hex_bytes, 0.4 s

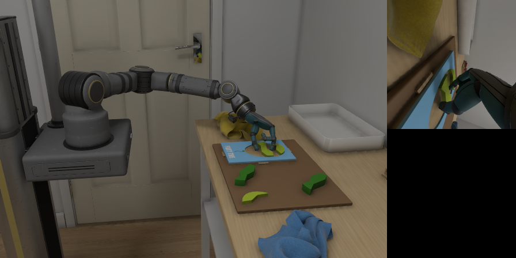R 214 463 990, -3 72 -69, 100 -3 -8, 20, tips 12 16 104, 13 60 105, 5 37 61. Base. Camera 490, 0 37 93, 100 1 0

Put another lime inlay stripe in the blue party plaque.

7178067128008008008E98017797FF7F4883800800800800800800800
